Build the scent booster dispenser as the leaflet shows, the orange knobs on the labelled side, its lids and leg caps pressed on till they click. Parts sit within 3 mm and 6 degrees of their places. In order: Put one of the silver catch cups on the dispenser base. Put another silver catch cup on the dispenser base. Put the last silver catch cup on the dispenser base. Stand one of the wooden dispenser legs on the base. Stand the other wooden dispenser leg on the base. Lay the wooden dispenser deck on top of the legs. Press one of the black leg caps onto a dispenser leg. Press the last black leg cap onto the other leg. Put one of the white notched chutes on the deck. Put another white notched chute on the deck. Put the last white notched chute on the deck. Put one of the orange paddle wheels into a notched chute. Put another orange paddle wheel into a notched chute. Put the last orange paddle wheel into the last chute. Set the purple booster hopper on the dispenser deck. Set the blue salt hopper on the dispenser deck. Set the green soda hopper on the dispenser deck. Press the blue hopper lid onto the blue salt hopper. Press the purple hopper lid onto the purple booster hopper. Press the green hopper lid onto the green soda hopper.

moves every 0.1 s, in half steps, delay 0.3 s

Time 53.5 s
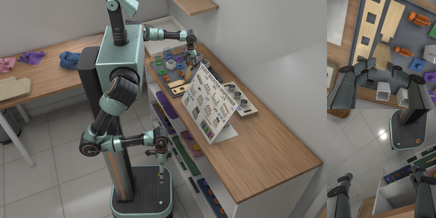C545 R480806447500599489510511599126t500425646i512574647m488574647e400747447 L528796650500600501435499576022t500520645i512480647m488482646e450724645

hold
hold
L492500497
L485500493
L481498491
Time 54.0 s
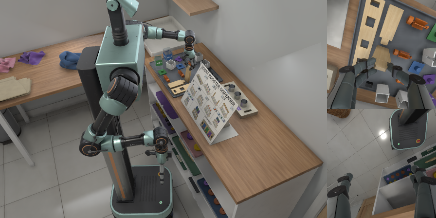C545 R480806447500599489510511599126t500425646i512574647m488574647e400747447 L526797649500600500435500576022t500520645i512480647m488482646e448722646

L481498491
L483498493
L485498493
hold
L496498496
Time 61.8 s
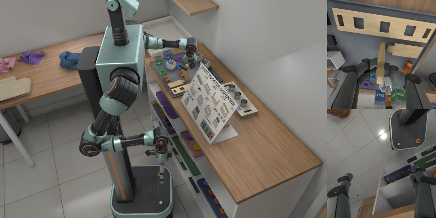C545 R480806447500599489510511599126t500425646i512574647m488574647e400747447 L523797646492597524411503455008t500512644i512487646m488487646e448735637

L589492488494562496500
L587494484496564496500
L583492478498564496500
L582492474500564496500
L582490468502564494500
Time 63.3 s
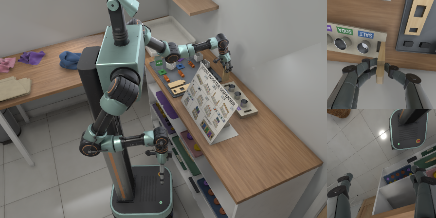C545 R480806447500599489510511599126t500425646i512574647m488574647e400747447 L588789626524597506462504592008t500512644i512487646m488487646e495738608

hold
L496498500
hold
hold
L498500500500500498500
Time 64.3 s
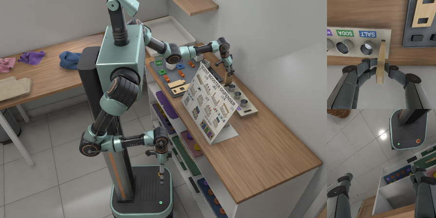C545 R480806447500599489510511599126t500425646i512574647m488574647e400747447 L591794623528596504470505595008t500512644i512487646m488487646e496739605

L498508498
L498508498
L498508498
L498508498
L498508498
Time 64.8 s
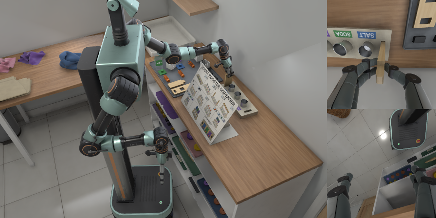C545 R480806447500599489510511599126t500425646i512574647m488574647e400747447 L590797623528596503470505595008t500512644i512487646m488487646e496739605

L498508500
L498508500
L498508498
L498508498
L498508498
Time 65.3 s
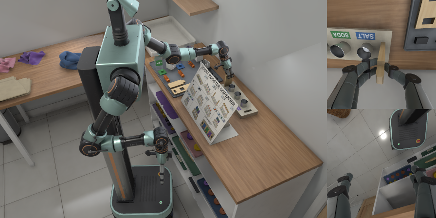C545 R480806447500599489510511599126t500425646i512574647m488574647e400747447 L590800624528596503470505595008t500512644i512487646m488487646e496739604

hold
hold
hold
L498500500t500484493i500512495m500513495
L498498500t500495498i500504499m500505499
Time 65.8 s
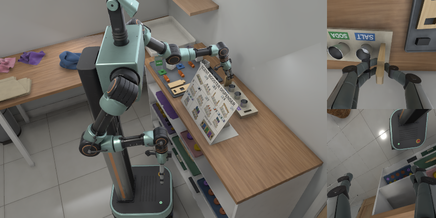C545 R480806447500599489510511599126t500425646i512574647m488574647e400747447 L590802623529596503470505595008t500512644i512487646m488487646e496739604

Lt500501500i500499500m500499500
Lt500502500i500498500m500498500
Lt500503500i500497500m500497500
Lt500503500i500497500m500497500
hold
Lt500503500m500498500
Lt500503500
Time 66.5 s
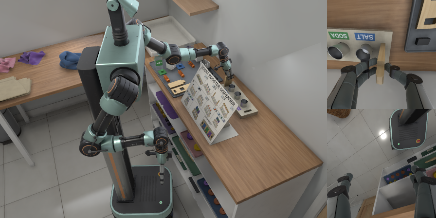C545 R480806447500599489510511599126t500425646i512574647m488574647e400747447 L590802623528596503470505595014t500515645i512484646m488484646e496739604

L496496500i500499500m500499500
Lm500499500
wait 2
L494482498
L488462499
L476442504500498502500
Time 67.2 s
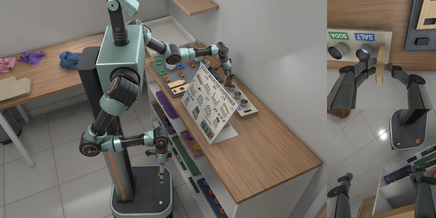C545 R480806447500599489510511599126t500425646i512574647m488574647e400747447 L590802624528596503470505595021t500519645i512482646m488481647e496739604

L465438510498496504500
L446474536497490510500
L430520563493482517500t500505500i500495500m500495500
L423546578493478519500t500508500i500493500m500493500
L423550578493476519500
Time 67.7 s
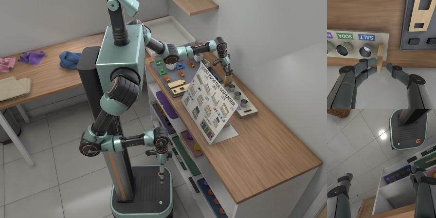C545 R480806447500599489510511599126t500425646i512574647m488574647e400747447 L586792624527596504469505595021t500519645i512481646m488481647e492741608

L417548578493474519500
L417540574495476516500
L423532568497476514500
L430524561497478512500
L441518550499482510500
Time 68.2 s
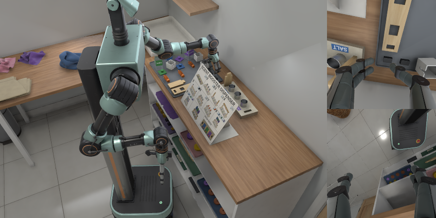C545 R480806447500599489510511599126t500425646i512574647m488574647e400747447 L566802643511599501450504587035t500527645i512475646m488475647e483739620

L458510535498488506500
L477504518500494504500
hold
hold
hold
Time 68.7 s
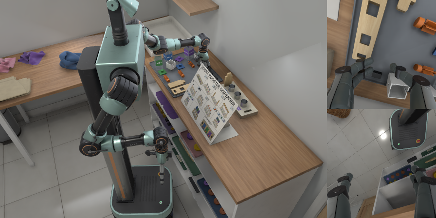C545 R480806447500599489510511599126t500425646i512574647m488574647e400747447 L549808658501600500435501576036t500527645i512475646m488474647e477737627

hold
hold
B496498500
B486494500
B472488500
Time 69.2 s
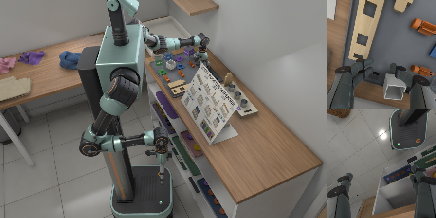C545 R480806447500599489510511599126t500425646i512574647m488574647e400747447 L548809659500600500435500576036t500527645i512475646m488474647e476736628

L490492495 B459482499
B450478499
B448477499
B454480500
B463484500
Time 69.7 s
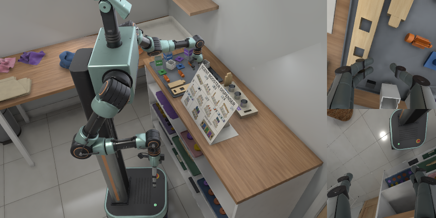C545 R467806442500599489510511599126t500425646i512574647m488574647e389746442 L536809653500600500435500576036t500527645i512475646m488474647e465736624

B478490500
hold
hold
hold
hold
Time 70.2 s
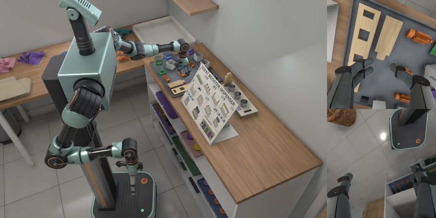C545 R446806432501599489510511599126t500425646i512574647m488574647e368747433 L515808644501600500435500576036t500527645i512475646m488474647e444736614

hold
hold
hold
hold
hold
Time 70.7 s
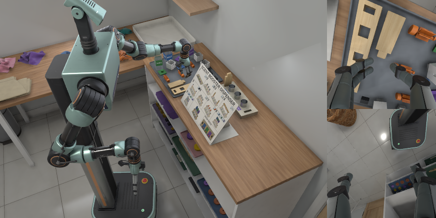C545 R447806433500599489510511599126t500425646i512574647m488574647e368747433 L517809645500600500435500576036t500527645i512475646m488474647e445736614

hold
L500506498
L498514498
L498518498
L500516498
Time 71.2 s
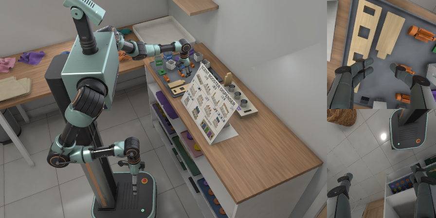C545 R448806433500599489510511599126t500425646i512574647m488574647e368747433 L517809645500600500435500576036t500527645i512475646m488474647e444736614

L500510498
hold
hold
hold
L498508500
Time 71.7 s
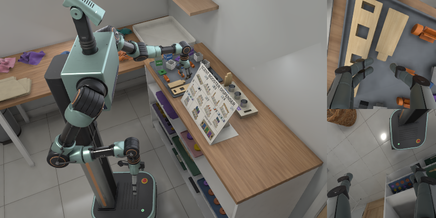C545 R447806433500599489510511599126t500425646i512574647m488574647e368747433 L517813645500600500435500576036t500527645i512475646m488474647e447737612

L498520500500502500500
L500528498
L498528498
L498526498
L498520498
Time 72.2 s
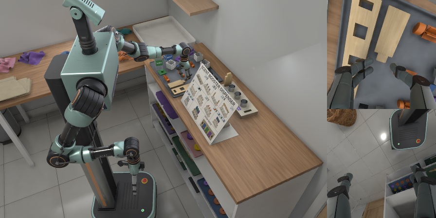C545 R447806433500599489510511599126t500425646i512574647m488574647e368747433 L517817645500600500436500577036t500527645i512475646m488474647e448737611

L498514498
L498510500
hold
hold
L498498498
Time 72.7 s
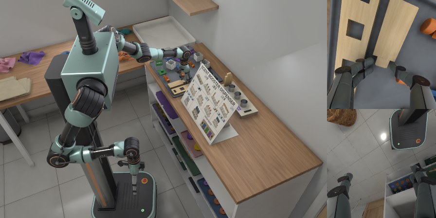C545 R447806433500599489510511599126t500425646i512574647m488574647e368747433 L517823645500600500436500577036t500527645i512475646m488474647e451737608

Lt500496500i500504500m500505500
hold
Lm500505500
Lt500496501i500504501m500505500
Lt500496501i500504501
Lt500496500
Lt500497499i500503499m500503499
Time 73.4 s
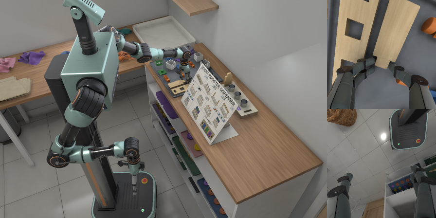C545 R447806433500599489510511599126t500425646i512574647m488574647e368747433 L517823645500600500436500577028t500524645i512478646m488479647e452737608

Lt500494498i500505498m500505499
Lt500494497i500506497m500505498
Lt500494498i500506498
Lt500494498i500507498m500503499
Li500509498
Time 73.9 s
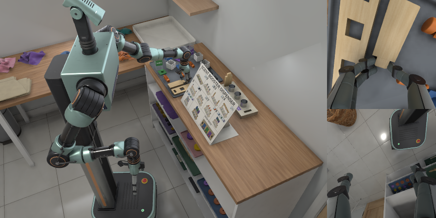C545 R447806433500599489510511599126t500425646i512574647m488574647e368747433 L517823645500600500436500577021t500520645i512480647m488484646e452737608

Lt500493498m500503500
L498492498t500495499i500507498m500501500
L498482498t500497500i500506499m500499501
L498470500t500498500i500505499m500498501
L498460500t500498499m500497501
L496444498t500499499i500504499
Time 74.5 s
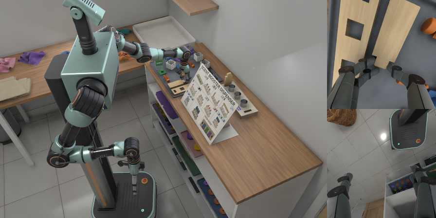C545 R447806433500599489510511599126t500425646i512574647m488574647e368747433 L517823645500600500436500577018t500519645i512480647m488489645e452737608

L494424496m500497500
L477414492t500499500i500503499
L450424480i500504499
L428444469
L415458464i500503499
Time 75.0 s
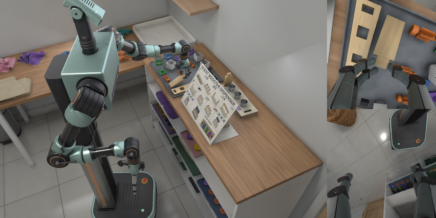C545 R447806433500599489510511599126t500425646i512574647m488574647e368747433 L516808645500600500436500577021t500520645i512480647m488485646e445737613

L423474467
L438486472
L456494479
L471498484
L479500489
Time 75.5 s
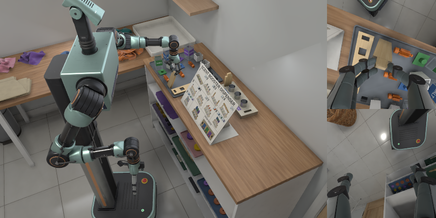C545 R447806433500599489510511599126t500425646i512574647m488574647e368747433 L498797637500600501436499577022t500521646i512480647m488484646e421728628

L483500491
L488498495
hold
L498498498
hold
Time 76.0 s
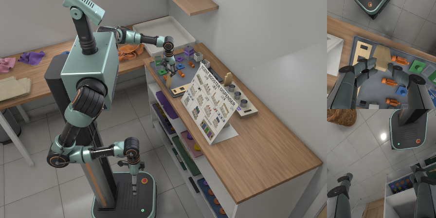C545 R447806433500599489510511599126t500425646i512574647m488574647e368747433 L492797634500600500436500577022t500521646i512480647m488484646e415720634

hold
L492498497
L483498493
L477498492
L477498490
L479498489
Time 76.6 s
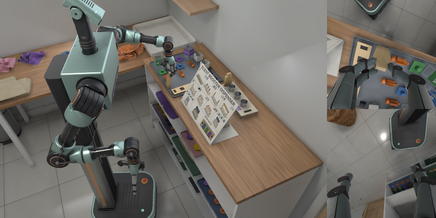C545 R447806433500599489510511599126t500425646i512574647m488574647e368747433 L490797634500600500436500577022t500521646i512480647m488484646e413717635

L481498489
hold
L496498496
hold
hold
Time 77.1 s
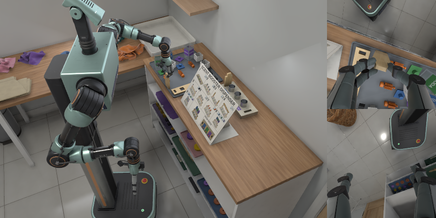C545 R447806433500599489510511599126t500425646i512574647m488574647e368747433 L486797632500600500436500577022t500521646i512480647m488484646e412709638

Lt500499500i500501500
Lt500499500i500501500
Lt500502500i500498500m500498500
Lt500503500i500497500m500497500
Lt500505500i500496500m500495500
Lt500505500i500495500m500493501
Lm500493501
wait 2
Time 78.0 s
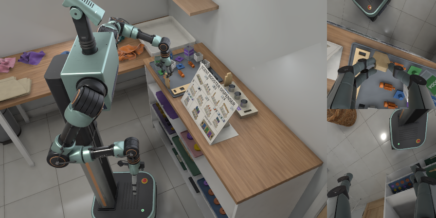C545 R447806433500599489510511599126t500425646i512574647m488574647e368747433 L485797631500600500436500577027t500524646i512478647m488482646e412708639

Lm500498500
L498496498
L498494498
L498492498
hold
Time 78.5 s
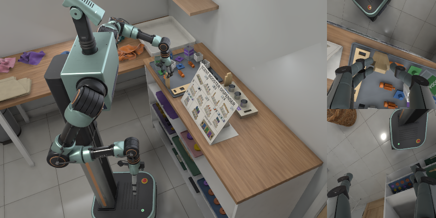C545 R447806433500599489510511599126t500425646i512574647m488574647e368747433 L485797631500600500436500577036t500527646i512474647m488475647e412708639

hold
L500498498
hold
hold
L498478498510500503500
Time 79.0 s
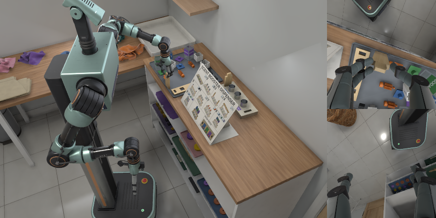C545 R447806433500599489510511599126t500425646i512574647m488574647e368747433 L485796631500600500436500577036t500527646i512474647m488474647e413706639

L498458496519498509500
L502448494525490510500
L501450492527476506500t500497499i500503499m500503500
L501464492522460500500t500495498
L501480492516446493500t500497500i500503500
